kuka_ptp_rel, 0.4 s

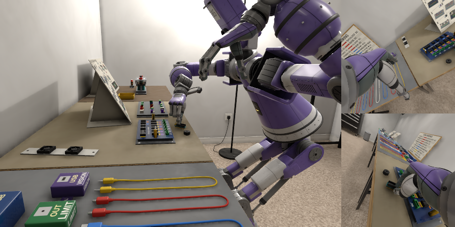R joints 120 42 -99 130 -132 33 -137, 421 58 27, 8 31 -95, 41 86 31, 0, tips 15 37 123, 17 52 124, 7 45 63, -10 43 56. L joints 147 97 -61 127 100 -100 31, 348 367 259, 0 0 -100, -100 0 0, 96, tips 15 12 123, 21 -106 124, 4 -106 125, -13 -107 122. Torso joints 280. Base. Camera 565 965 317, -11 -96 -26, -99 12 1

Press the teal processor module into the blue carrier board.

R: PTP_REL {A1 -0.67, A2 0.04, A3 -0.04, A4 -0.07, A5 -0.72, A6 -0.07, A7 0.03}
